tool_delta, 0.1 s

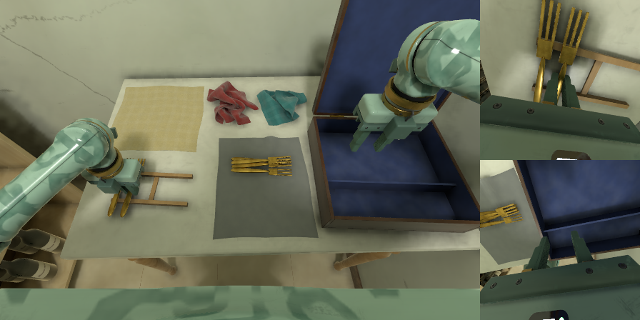R 268 396 285, 0 100 0, 100 0 -1, 40. L -282 550 252, -1 100 0, 100 1 -5, 9. Base. Head 0 58. Camera 565, 0 85 53, 100 0 0

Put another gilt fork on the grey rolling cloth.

L499500491500500500498
